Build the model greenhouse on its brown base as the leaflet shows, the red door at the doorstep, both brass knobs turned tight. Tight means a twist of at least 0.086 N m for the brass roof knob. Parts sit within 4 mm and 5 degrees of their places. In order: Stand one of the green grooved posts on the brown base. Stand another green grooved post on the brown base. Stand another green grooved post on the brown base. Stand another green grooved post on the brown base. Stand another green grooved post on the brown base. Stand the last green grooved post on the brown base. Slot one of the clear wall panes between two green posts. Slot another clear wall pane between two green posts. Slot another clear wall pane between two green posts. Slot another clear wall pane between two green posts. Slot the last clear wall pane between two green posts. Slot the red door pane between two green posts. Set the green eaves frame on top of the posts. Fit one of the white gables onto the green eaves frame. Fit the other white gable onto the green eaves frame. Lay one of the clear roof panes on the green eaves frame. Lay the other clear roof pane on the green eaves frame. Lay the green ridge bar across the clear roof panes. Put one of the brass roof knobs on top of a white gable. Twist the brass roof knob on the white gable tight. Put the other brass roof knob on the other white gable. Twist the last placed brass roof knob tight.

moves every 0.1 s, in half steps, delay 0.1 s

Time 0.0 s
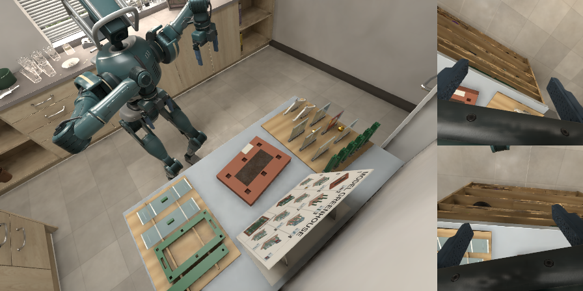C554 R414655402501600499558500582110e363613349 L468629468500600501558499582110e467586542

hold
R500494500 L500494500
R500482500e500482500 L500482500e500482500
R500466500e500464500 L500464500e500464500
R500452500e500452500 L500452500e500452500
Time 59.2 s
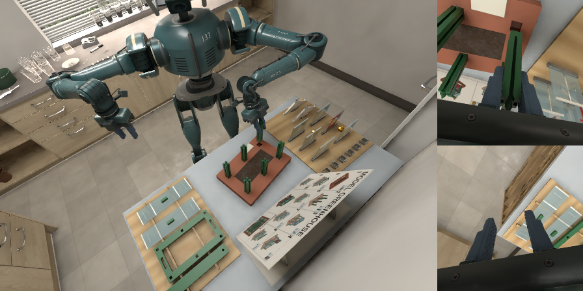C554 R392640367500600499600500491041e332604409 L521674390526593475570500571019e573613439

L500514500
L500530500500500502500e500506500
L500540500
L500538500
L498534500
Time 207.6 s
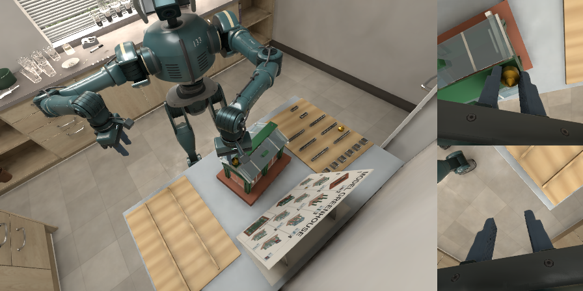C554 R394640353499600499509499400040e330606387 L491656343500600500400500504025e527605409

L500500500500528500500
hold
hold
L500500500500500500510
L500500500500500500509
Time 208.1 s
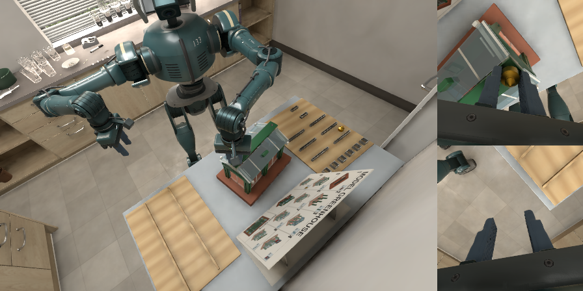C554 R394640353499600499509499400040e330606387 L491656343500600500401500516025e527605409

hold
hold
L500500500500492500500
L500500500500454500500
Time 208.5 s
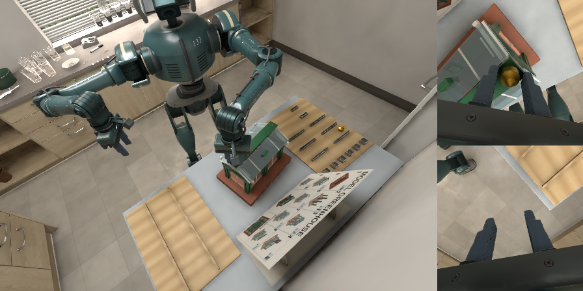C554 R394640353499600499509499400040e330606387 L491656343500600500401500516034e527605409

L500500500500412500500
L500500500500388500500e498496498
L500500500500386500500
L500498500500384500500
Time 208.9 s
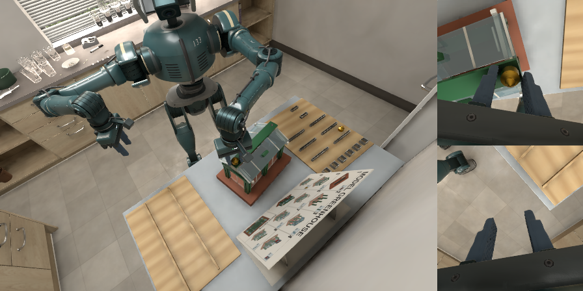C554 R394640353499600499509499400040e330606387 L491656343500600500410500455034e527605409

L500500502500382500500
L500500500500382500500e500498500
L500500500500384500500
L500500500500384500500e498492498
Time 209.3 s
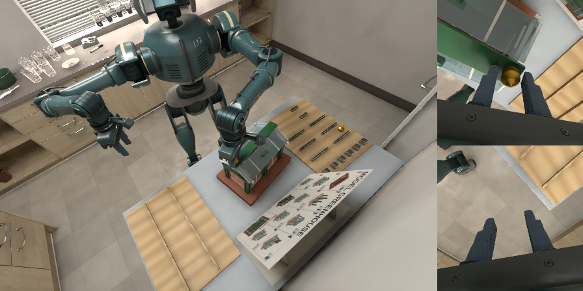C554 R394640353499600499509499400040e330606387 L491656343500600500464500407034e527605409

L500502500500382500500
L500500500500384500500
L500498500500384502500
L500500500500384502500e502494502
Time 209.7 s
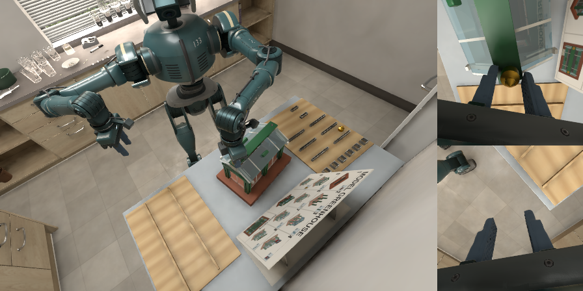C554 R394640353499600499509499400040e330606387 L491656343500600500554500416034e527604409

L500500500500384500500
L500500500500384500500
L500500500500384500500
L502500500500382500500e500496500
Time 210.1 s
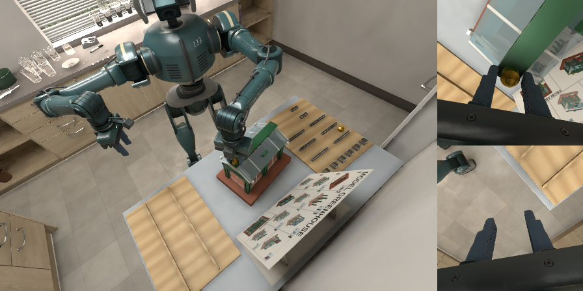C554 R394640353499600499509499400040e330606387 L491656343500600499599500483034e527604409

L500500500500384500500
L498498500500382500500
L498500500500382502500e498494498
L500500500500382502500
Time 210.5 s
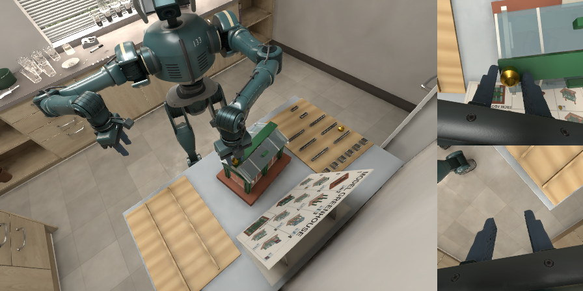C554 R394640353499600499509499400040e330606387 L491656343500600500578500563034e527603409

L502500500500384500500
L502500500500384500500
L500500500500384500500e498494498
L500500500500384500500
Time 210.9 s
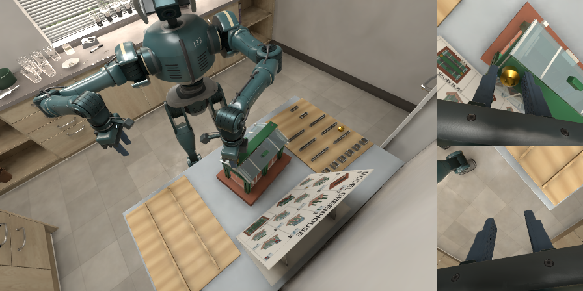C554 R394640353499600499509499400040e330606387 L491656343500600500506500600034e527602409

L500500500500398500487
L500500500500478500500
L500500500500562500500e500498500
L500500500500606500500
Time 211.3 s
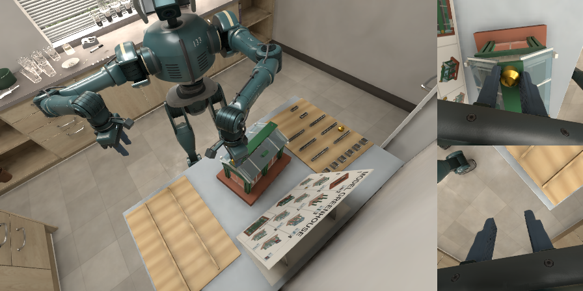C554 R394640353499600499509499400040e330606387 L491656343500600500466500594025e527602409

L500500500500616500500
L500500500500618500500
L500500500500618500500e500500500
L500500500500616500500
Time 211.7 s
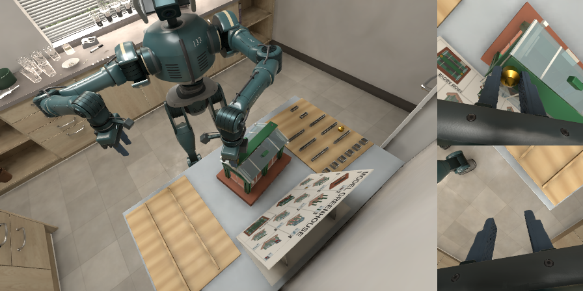C554 R394640353499600499509499400040e330606387 L491656343500600500537500593024e527603409

L500500500500616500500
L500500500500618500500e500500500
L500500500500616500500
L500500500500616500500
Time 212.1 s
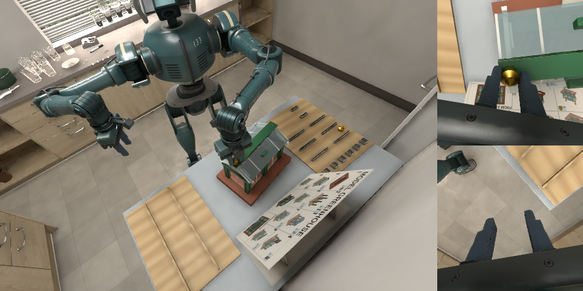C554 R394640353499600499509499400040e330606387 L491656343500600500597500524024e527603409

L500500500500616500500
L500500500500614500500e498498498
L500500500500614500500
L500500500500618500500
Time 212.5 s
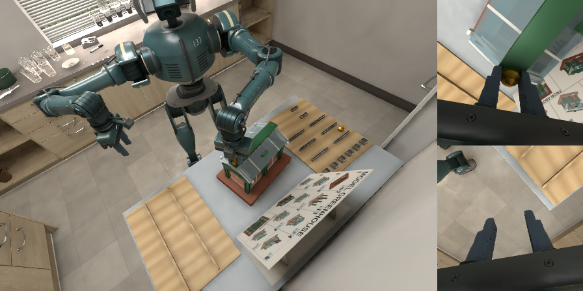C554 R394640353499600499509499400040e330606387 L491656343500600500584500445024e527604409

L500500500500618500500
L500500500500618500500e500500500
L500500500500616500500
L500500500500616500500
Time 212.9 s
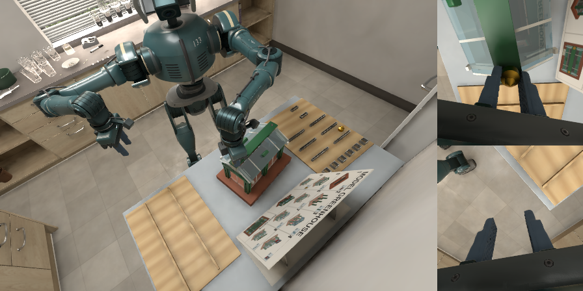C554 R394640353499600499509499400040e330606387 L491656343500600500525500403024e527604409

L500500500500616500500e502502504
L500500500500618500500
L500500500500616500500
L500500500500614500500e502496504
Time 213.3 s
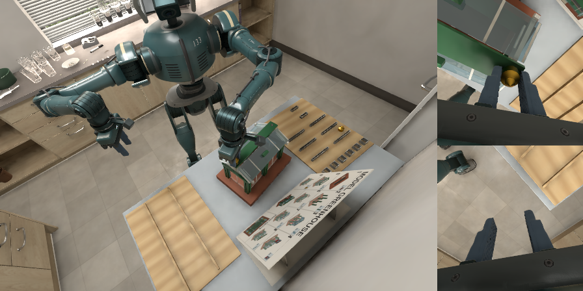C554 R394640353499600499509499400040e330606387 L491656343500600500444500417024e527605409

L500498500500614500500
L500498500500616500500
L500498500500610500500
L500500500500572500500
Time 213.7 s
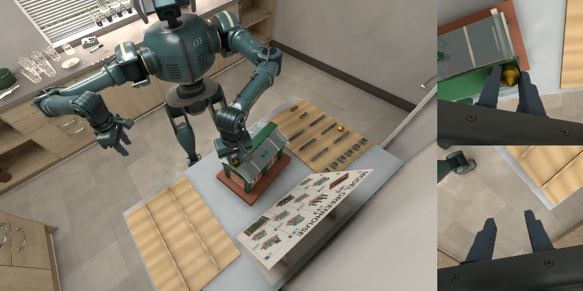C554 R394640353499600499509499400040e330606387 L491656343501600500400501495024e527605409

hold
hold
hold
L500498500500500500510
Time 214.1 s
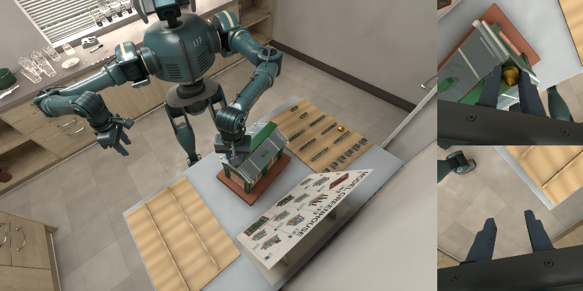C554 R394640353499600499509499400040e330606387 L491656343501600500401501516024e527606408

L500498500500500500509
hold
hold
L500500500500476500500e502492504
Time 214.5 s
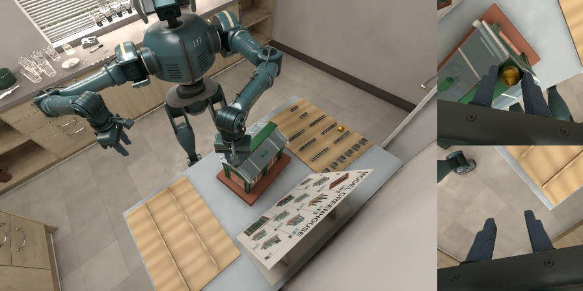C554 R394640353499600499509499400040e330606387 L491656343501600500401501516033e527605408

L500500500500430500500
L500500500500396500500
L500502500500386500500
L500502500500384500500e500498500
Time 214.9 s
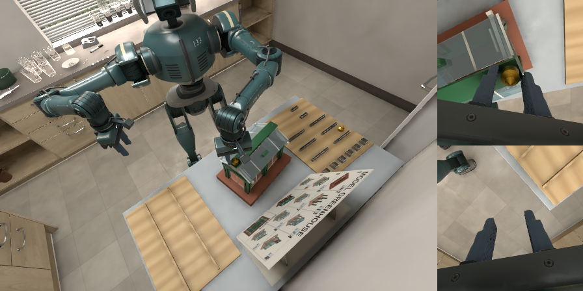C554 R394640353499600499509499400040e330606387 L491656343500600500407500464033e527605408

L500500500500384500500
L500498500498382500500
L500500500498386500500e502496500
L500502500500384500500
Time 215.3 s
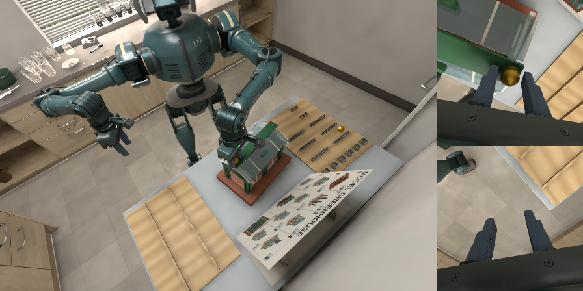C554 R394640353499600499509499400040e330606387 L491656343500600500454500411033e527605409

L500500500500384500500
L500500502500384500500e500496500
L500500502500382500500
L500500500500384500500
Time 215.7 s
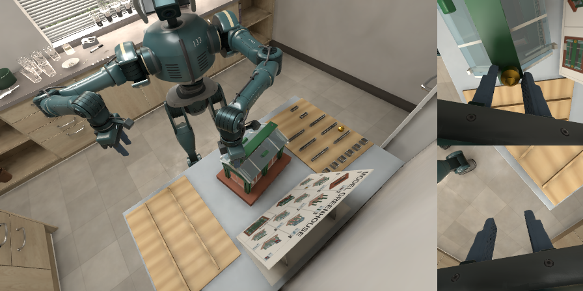C554 R394640353499600499509499400040e330606387 L491656343501600499535499406033e527604409

L500500500500384500500
L500500500500384500500e500494502
L500500500500384500500
L500498500500384500500
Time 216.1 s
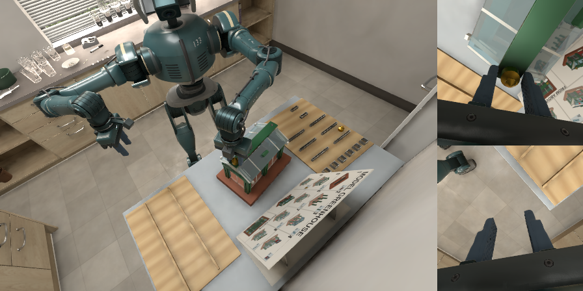C554 R394640353499600499509499400040e330606387 L491656343501600500597499474033e527603409

L500500500500384500500
L500500500500382500500e500494502
L500500500498386500500
L500498500498386500500
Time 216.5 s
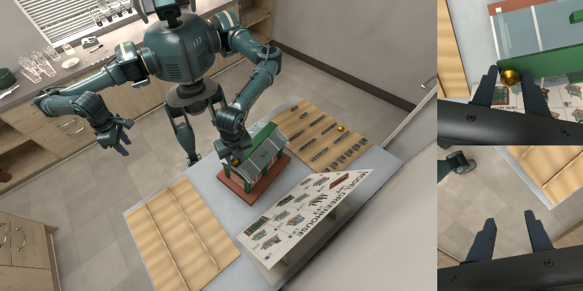C554 R394640353499600499509499400040e330606387 L491656343501600500584499554033e526603409

L500500500500382500500
L500502500500382500500e498492500
L500500500500384500500
L500498500498386500500
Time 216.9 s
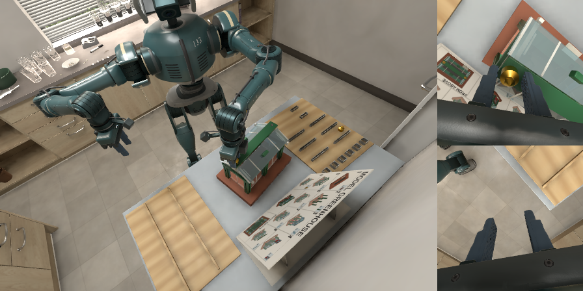C554 R394640353499600499509499400040e330606387 L491656343501600500526499597033e526602409

L500500500498384500500
L500500500500432500487
L500500500500522500500
L500500500500590500500e500498500
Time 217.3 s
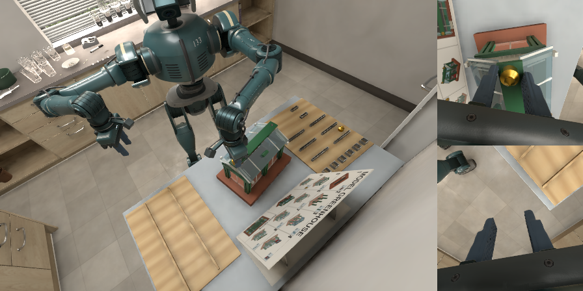C554 R394640353499600499509499400040e330606387 L491656343501600500459500591025e527602409

L500502500500614500500
L500502500502616500500
L500502500502616500500e496502496
L500502500500618500500
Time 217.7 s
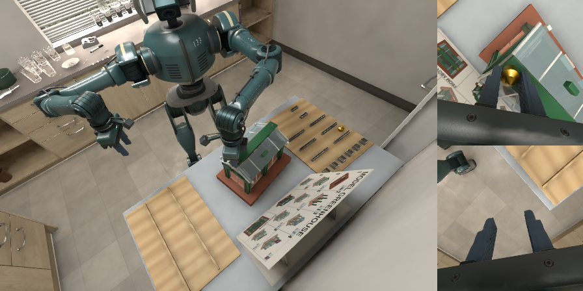C554 R394640353499600499509499400040e330606387 L491656343501600500537500593024e526603409

L500500500500616500500
L500500500502616500500
L500500500502616500500e498498500
L500500502500616500500
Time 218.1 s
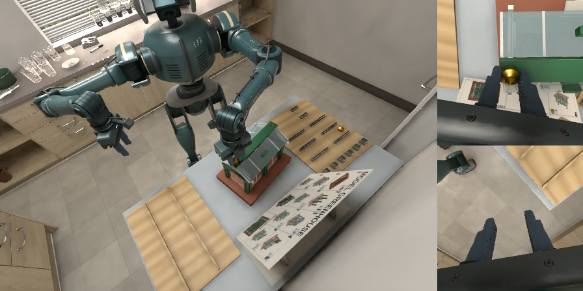C554 R394640353499600499509499400040e330606387 L491656343501600500590500544024e526604409

L502500502500616500500
L502500500500618500500
L500500500500616498500e498498498
L500500500500616498500
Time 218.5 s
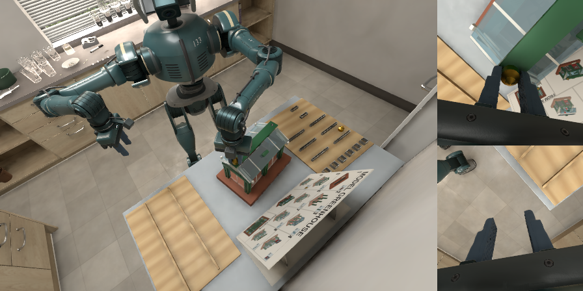C554 R394640353499600499509499400040e330606387 L491656343500600500588500453024e527604409

L500500500500614500500
L500500500500616500500e502500502
L500500500500616500500
L502500500500616500500
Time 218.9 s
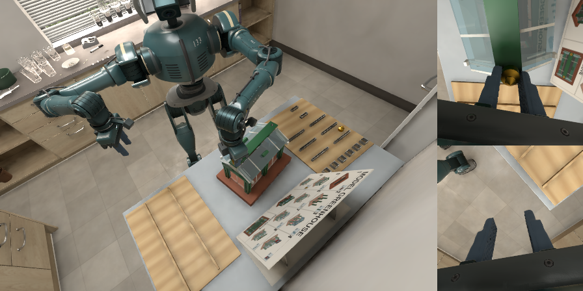C554 R394640353499600499509499400040e330606387 L491656343500600499535499406024e527604409

L502500500500618500500
L500500500500618500500e500500500
L500500500500616500500
L500500500500616498500
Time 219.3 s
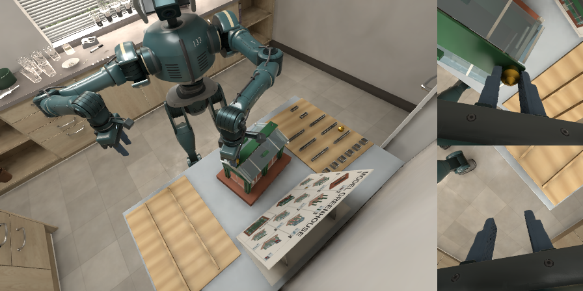C554 R394640353499600499509499400040e330606387 L491656343500600499453499411024e527605409

L500500500500616498500e496498496
L500500500500616500500
L500500500500616500500
L500500500500592500500
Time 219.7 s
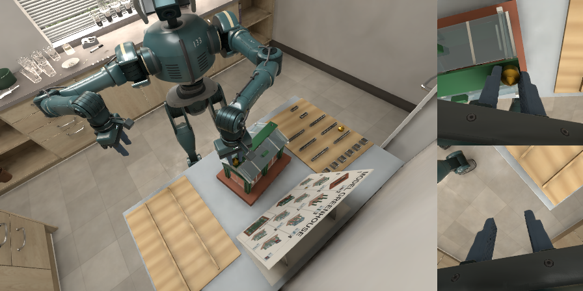C554 R394640353499600499509499400040e330606387 L491656343500600500401500485024e527605409

L500500500500548500500
hold
hold
hold
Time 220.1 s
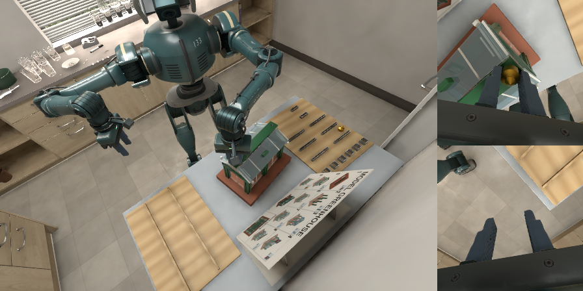C554 R394640353499600499509499400040e330606387 L491656343500600500401500517024e527606409

L500500500500498500510
L500500500500500500509
L500500500500500500500e500494500
Le500494500
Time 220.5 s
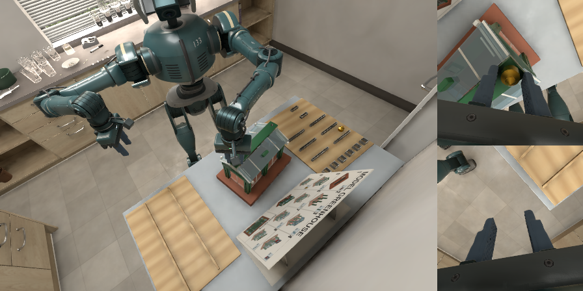C554 R394640353499600499509499400040e330606387 L491656343500600500401500517033e527605409

L500500500500474500500
L500502500500430500500
L500500500500398500500e500498500
L500500500500386500500
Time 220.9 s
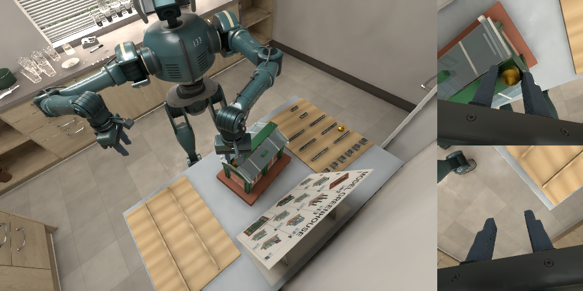C554 R394640353499600499509499400040e330606387 L491656343500600500400500494033e527605409

L500498500500384500500
L500500500500384502500e502496502
L500500500500384502500
L500500500500384500500
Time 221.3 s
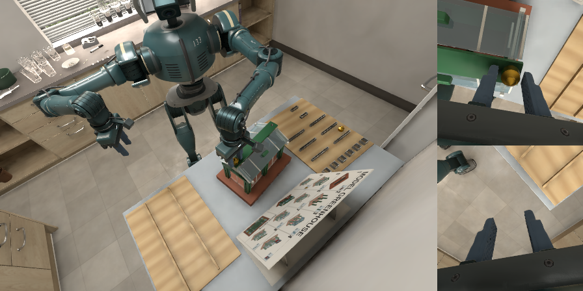C554 R394640353499600499509499400040e330606387 L491656343500600499445499416033e527604409

L498500500502386500500e496498498
L498500500502386500500
L500500500500384500500
L500500500500384500500e500496500
